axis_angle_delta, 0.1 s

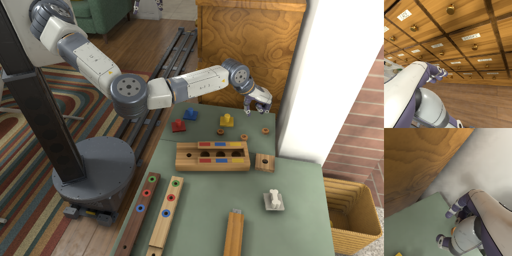R 644 -514 55, 1 1 -100, 99 -16 1, 21, tips 15 22 124, 15 72 126, 6 43 74, -10 40 66, -21 39 60. L 442 91 255, 0 0 -100, -100 0 0, 96, tips 15 12 123, 21 -106 124, 4 -106 125, -13 -107 122, -28 -104 102. Camera 146 -1126 693, 27 68 -68, 92 -39 -2

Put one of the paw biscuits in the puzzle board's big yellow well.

right position: 0.2 -1.2 0.5; rotation: 0.19 -0.20 -0.96 13.5; gripper: 2.1; thumb: 0.0 0.0 0.0; index: 0.1 0.0 -0.1; middle: 0.0 0.0 0.0; ring: 0.0 0.0 0.0; little: 0.0 0.0 0.0
left position: 0.0 0.0 0.0
